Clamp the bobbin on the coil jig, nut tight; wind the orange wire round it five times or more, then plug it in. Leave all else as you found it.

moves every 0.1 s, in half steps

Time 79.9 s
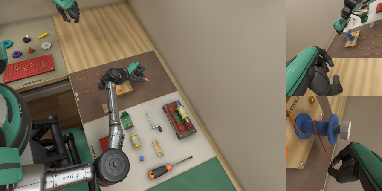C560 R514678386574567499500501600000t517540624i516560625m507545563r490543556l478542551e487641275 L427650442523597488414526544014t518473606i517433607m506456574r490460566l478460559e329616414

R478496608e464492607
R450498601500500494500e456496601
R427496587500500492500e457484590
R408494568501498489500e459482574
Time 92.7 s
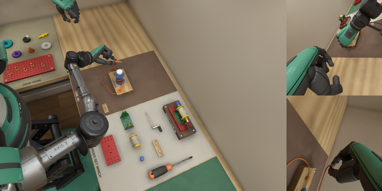C560 R474675405586550501499500600000t515539624i516559625m507545563r490543556l478542551e470642304 L427650442523597488414526544014t518473606i517433607m506456574r490460566l478460559e329616414

R424494423500500482500e485566462
R446496406499500484500e495568443
R468496395499502487500e503560428
R496500391e519542416
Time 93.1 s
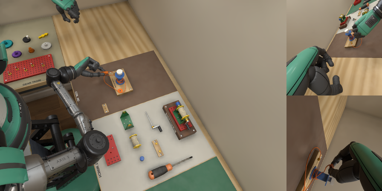C560 R464674384591542501499499600000t515540624i516559625m507545563r490543556l478541551e469655293 L427650442523597488414526544014t518473606i517433607m506456574r490460566l478460559e329616414

R522502392499502501500e535520407
R550502399498502507500e545502401
R572504412498502513500e546490395
R590504433498502515500e540480397
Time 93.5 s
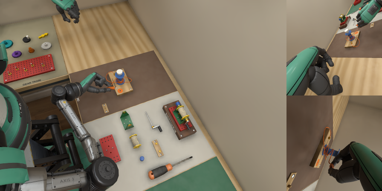C560 R476675364588548501499500600000t515540624i516559625m507545563r490543556l478541551e478657271 L427650442523597488414526544014t518473606i517433607m506456574r490460566l478460559e329616414

R603504456499502517500e533472411
R609504484500502518500e528468438
R610504506500500518500
R603502534500500518500
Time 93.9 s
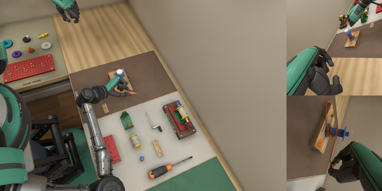C560 R499677363581559500500500600000t515540624i516559625m507545563r490543556l478541551e484651258 L427650442523597488414526544014t518473606i517433607m506456574r490460566l478460559e328616414

R594502558501500516500
R575502581501500513500
R553502595501500510500e501480585
R522500606e492478599
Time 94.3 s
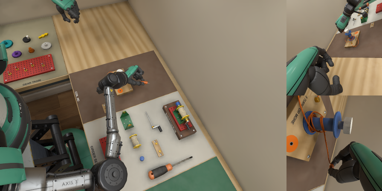C560 R513677381575566499501500600000t515540624i516559625m507545563r490543556l478541551e485647270 L427650442523597488414526544014t518473606i517433607m506456574r490460566l478460559e329616414

R497498610501498501500e481476605
R466498606501498499500e470482602
R442498594500498494500e461488594
R419496580499498490500e464476583
